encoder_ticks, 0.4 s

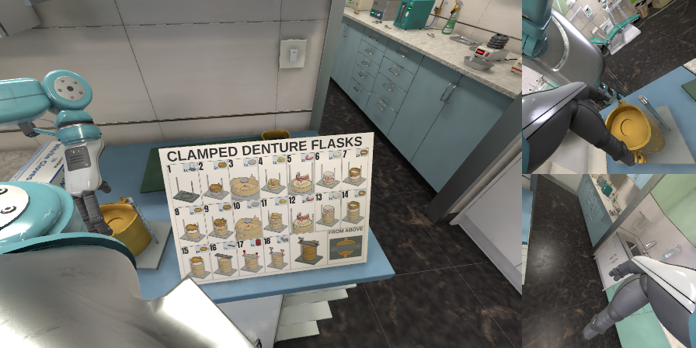R joints 78 108 -18 112 112 -102 15, 251 -468 434, 0 0 -100, 100 1 0, 96, tips 15 -12 123, 21 106 124, 4 106 125. L joints 82 122 -88 116 123 -101 -123, 122 482 149, 0 0 -100, 46 89 0, 96, tips 15 12 123, 24 -106 124, 7 -106 126. Torso joints 373. Base. Head 40 44. Camera 110 53 524, 55 46 -70, 64 -77 0
2934,3281,1839,3320,3317,891,2220,96,15,-12,123,21,106,124,4,106,125,2987,3441,1045,3371,3447,902,648,96,15,12,123,24,-106,124,7,-106,126,373,0,0,2048,2504,2549

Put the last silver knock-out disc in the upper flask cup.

2934,3281,1840,3320,3317,890,2220,96,15,-12,123,21,106,124,4,106,125,2987,3438,1053,3354,3457,899,659,96,15,12,123,24,-106,124,7,-105,126,373,0,0,2048,2504,2549
